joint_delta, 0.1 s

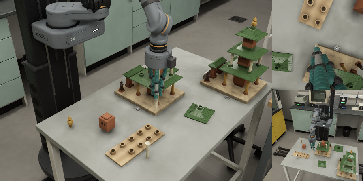R joints -43 51 45 94 -12 47 5, 582 49 133, 1 0 -100, -43 -90 0, 17. Torso joints 828. Camera 1225 -765 856, -56 60 -57, 73 68 0

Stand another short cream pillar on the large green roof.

R481505393557475567423497
